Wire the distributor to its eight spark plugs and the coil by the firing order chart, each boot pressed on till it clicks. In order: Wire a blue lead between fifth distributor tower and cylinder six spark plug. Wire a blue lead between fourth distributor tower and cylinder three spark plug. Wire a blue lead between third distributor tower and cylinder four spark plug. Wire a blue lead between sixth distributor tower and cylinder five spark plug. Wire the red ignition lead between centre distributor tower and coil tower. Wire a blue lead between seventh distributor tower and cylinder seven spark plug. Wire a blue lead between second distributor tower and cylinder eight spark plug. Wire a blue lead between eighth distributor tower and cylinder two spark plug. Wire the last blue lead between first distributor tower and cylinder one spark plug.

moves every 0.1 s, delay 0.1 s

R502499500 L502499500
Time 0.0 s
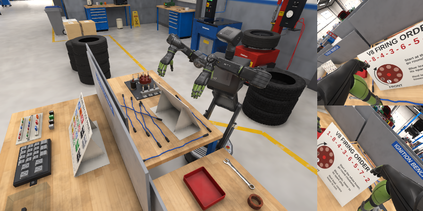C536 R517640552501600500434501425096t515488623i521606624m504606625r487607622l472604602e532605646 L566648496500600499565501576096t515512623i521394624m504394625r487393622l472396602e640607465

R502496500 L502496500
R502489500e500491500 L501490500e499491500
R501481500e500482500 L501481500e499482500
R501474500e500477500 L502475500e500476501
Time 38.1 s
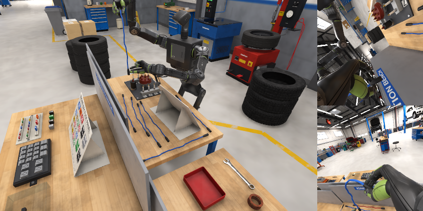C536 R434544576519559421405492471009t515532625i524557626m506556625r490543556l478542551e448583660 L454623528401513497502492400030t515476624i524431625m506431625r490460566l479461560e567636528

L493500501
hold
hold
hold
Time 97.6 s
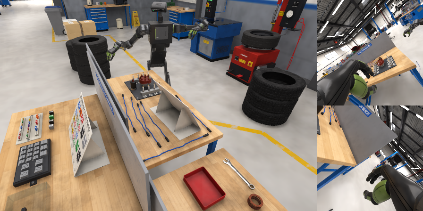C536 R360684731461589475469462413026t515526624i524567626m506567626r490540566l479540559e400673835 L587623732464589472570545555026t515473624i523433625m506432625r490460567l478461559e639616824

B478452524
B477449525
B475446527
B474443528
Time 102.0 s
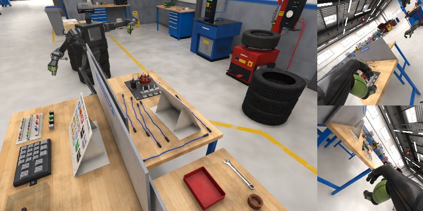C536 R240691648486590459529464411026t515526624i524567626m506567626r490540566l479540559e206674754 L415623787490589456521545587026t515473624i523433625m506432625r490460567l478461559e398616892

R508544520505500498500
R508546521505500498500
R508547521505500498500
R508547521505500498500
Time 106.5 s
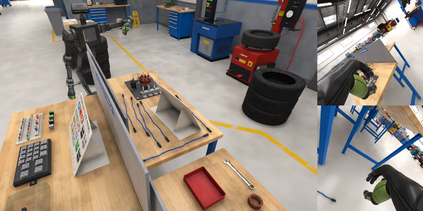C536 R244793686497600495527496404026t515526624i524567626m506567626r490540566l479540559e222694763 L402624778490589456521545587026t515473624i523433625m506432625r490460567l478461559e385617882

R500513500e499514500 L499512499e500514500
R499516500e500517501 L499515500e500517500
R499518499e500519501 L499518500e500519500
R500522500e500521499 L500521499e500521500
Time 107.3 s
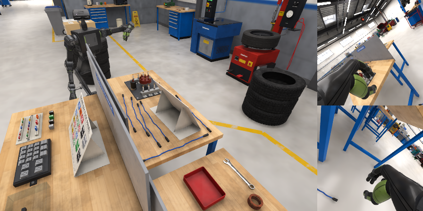C536 R244810686497600495527496404026t515526624i524567626m506567626r490540566l479540559e222709762 L402641778490589456521545587026t515473624i523433625m506432625r490460567l478461559e385632883

R500520500e500521500 L499520499e500521500
R500520499e500521500 L499520499e500521500
R500521499e500521500 L500520499e500521500
R500522500e500521500 L500521499e500521500
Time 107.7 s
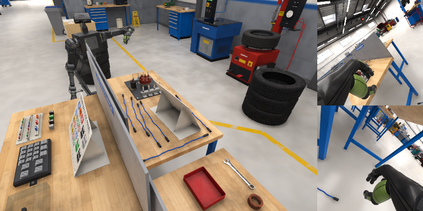C536 R244819686497600495527496404026t515526624i524567626m506567626r490540566l479540559e222718762 L402650778490589456521545587026t515473624i523433625m506432625r490460567l478461559e385641883

R500520500e500521501 L500519499e500521500
R500520500e500521501 L500520499e500521500
R500520500e499521501 L500520499e500521500
R500521500e500521500 L500521499e500522500
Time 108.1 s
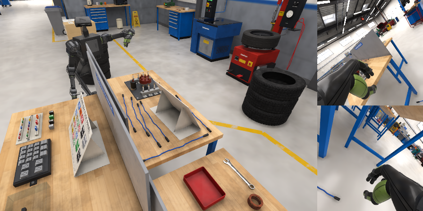C536 R244827686497600495527496404026t515526624i524567626m506567626r490540566l479540559e222727762 L402658778490589456521545587026t515473624i523433625m506432625r490460567l478461559e385650883

R499521499e500521500 L500520499e500521500
R500520499e500521500 L500520499e500521500
R500521499e500521500 L500521499e500521500
R500521500e500521500 L500521499e500521500
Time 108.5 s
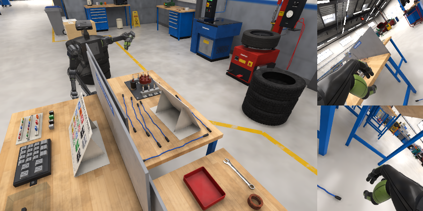C536 R244837686497600495527496404026t515526624i524567626m506567626r490540566l479540559e222736762 L402668778490589456521545587026t515473624i523433625m506432625r490460567l478461559e385659883

R500520500e500521500 L500520499e500521500
R500519500e500520501 L500519499e500520500
R500520500e500520500 L500519499e500520500
R500520500e500520500 L500519499e500520500
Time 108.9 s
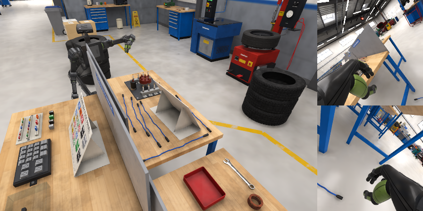C536 R244846686497600495527496404026t515526624i524567626m506567626r490540566l479540559e222745762 L402677778490589456521545587026t515473624i523433625m506432625r490460567l478461559e385668883

R500522499e500521499 L500522499e500521500
R500521499e500521500 L501521499e500521500
R500521499e500521500 L501521499e500521500
R500520500e500520501 L500520498e500520500
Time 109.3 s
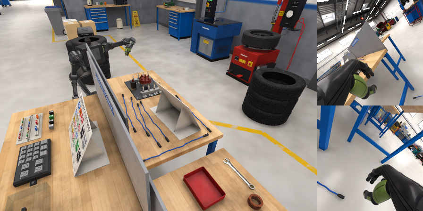C536 R244855686497600495527496404026t515526624i524567626m506567626r490540566l479540559e222754762 L402686778490589456521545587026t515473624i523433625m506432625r490460567l478461559e385677883

R500520500e500520501 L500519498e500520500
R500520500e500520500 L500519499e500521500
R500519500e500520500 L500519499e500520500
R500520499e500520500 L500520499e500520500
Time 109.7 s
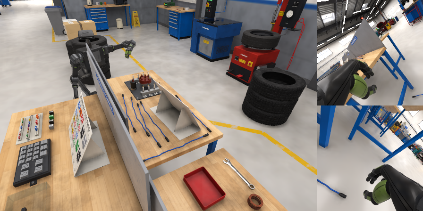C536 R244862686497600495527496404026t515526624i524567626m506567626r490540566l479540559e222763762 L402693778490589456521545587026t515473624i523433625m506432625r490460567l478461559e385686883

R500520500e500521500 L501520499e500520500
R500520500e500521500 L501520499e500521500
R501521500e500520500 L500520499e500520500
R500521499e500521499 L500521498e500521500
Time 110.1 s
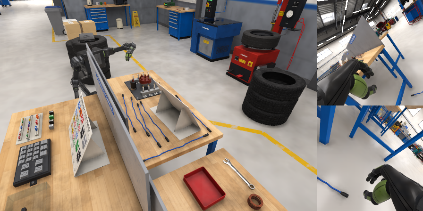C536 R244872686497600495527496404026t515526624i524567626m506567626r490540566l479540559e222771762 L402703778490589456521545587026t515473624i523433625m506432625r490460567l478461559e385695883

R500521499e500521500 L500521498e500521500
R500520500e500521501 L501521499e500521500
R500521500e500521500 L501521499e500521500
R500520500e500520500 L500520499e500521500
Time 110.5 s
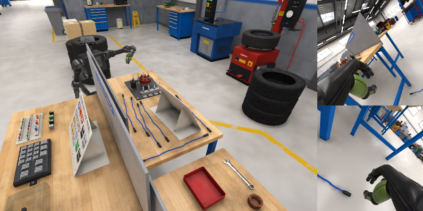C536 R244881686497600495527496404026t515526624i524567626m506567626r490540566l479540559e222780762 L402712778490589456521545587026t515473624i523433625m506432625r490460567l478461559e385704883

R500519500e499520500 L500518499e500520500
R500517500e498520502 L500516499e500519500
R500514500e498519504 L500514499e501518499
R500511500e499514503 L500511499e501514499
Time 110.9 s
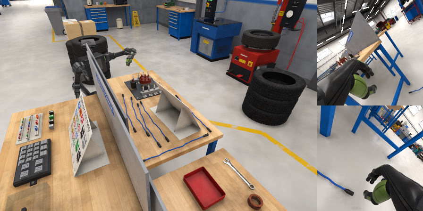C536 R244889686497600495527496404026t515526624i524567626m506567626r490540566l479540559e222789762 L402720778490589456521545587026t515473624i523433625m506432625r490460567l478461559e385712883

R500508500e500508500 L501507499e500508500
Re500504499 Le500504500
hold
hold
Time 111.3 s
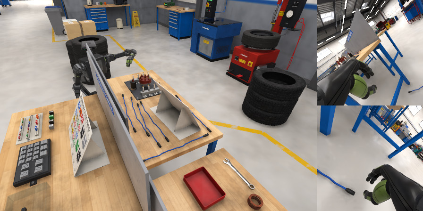C536 R244892686497600495527496404026t515526624i524567626m506567626r490540566l479540559e222793763 L402722778490589456521545587026t515473624i523433625m506432625r490460567l478461559e386716882

hold
R500503499 L500503499
R500510499e500509499 L500510499e499509501
R500518500e500518500 L500518499e500518500
R500523501e501523500 L500523499e500523500
